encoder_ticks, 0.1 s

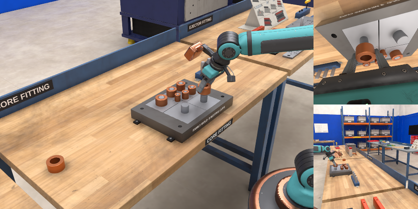R joints -30 -19 118 -14 60 36, 507 199 973, 43 0 -91, 1 100 0, 51. Camera -150 1231 1619, 57 -64 -51, -75 -66 -2
1710,1837,3386,1883,2726,2452,51

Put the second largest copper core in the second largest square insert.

1710,1836,3391,1882,2721,2454,41
